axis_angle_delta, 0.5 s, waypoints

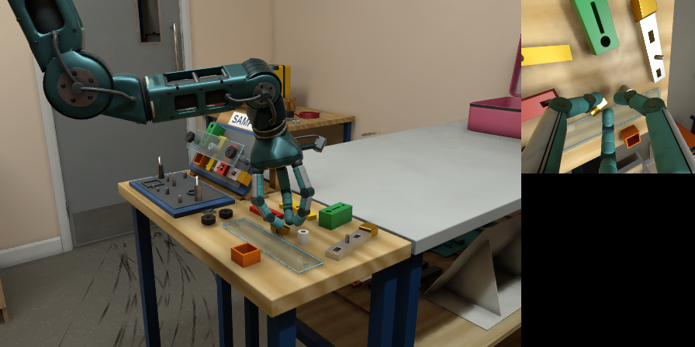R 465 -124 882, 0 -32 -95, -65 -72 24, 20, tips 0 -18 152, 16 9 152, -16 9 152. Base. Camera 22 -719 1192, 52 80 -29, 84 -55 -1

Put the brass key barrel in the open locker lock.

position: 0.0 0.0 -1.3; rotation: -0.98 0.07 0.19 2.7; gripper: 2.0; thumb: 0.0 0.0 0.0; index: 0.0 0.0 0.0; middle: 0.0 0.0 0.0
base: 0.0 0.0 0.0
